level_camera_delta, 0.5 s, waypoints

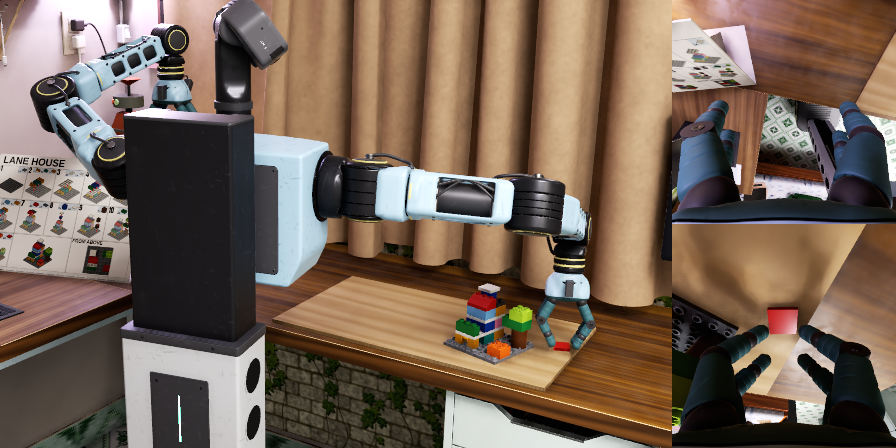R 456 667 1578, -4 98 -19, 98 0 -19, 30, tips 19 -23 131, 19 23 131, -19 23 131, -19 -23 131. L -369 346 1969, 0 100 0, 94 0 -33, 112, tips 19 66 131, 19 -66 131, -19 -66 131, -19 66 131. Base. Camera 1453, 0 27 96, 100 -1 0

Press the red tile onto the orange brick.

R500505500500500500494t500505500i500495500m500495500r500504500 L499500500500500500500 B500500500
